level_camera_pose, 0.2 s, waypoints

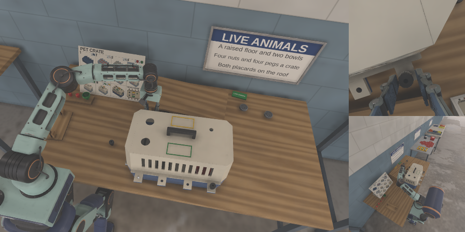R -69 1004 747, 0 100 -1, -98 0 20, 36. Base. Camera 1192, 4 81 58, 100 -5 0
R483751437500600499402500520036 B500500500

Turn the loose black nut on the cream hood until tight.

R483751437499600499404499473041
